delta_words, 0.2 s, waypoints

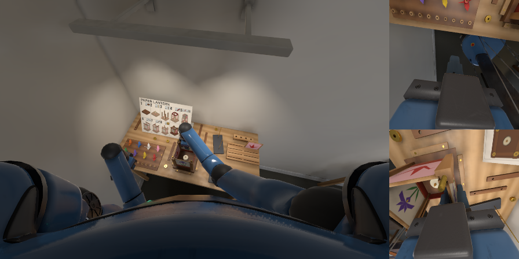R -51 836 391, 1 100 -1, 22 1 97, 18. L -359 749 220, 0 100 0, 96 0 -28, 0. Base. Camera 965, 0 84 54, 100 0 0

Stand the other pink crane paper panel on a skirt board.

R right 9 up 76 tipaway 0 L right 0 tipaway 0 open 1 B500500500
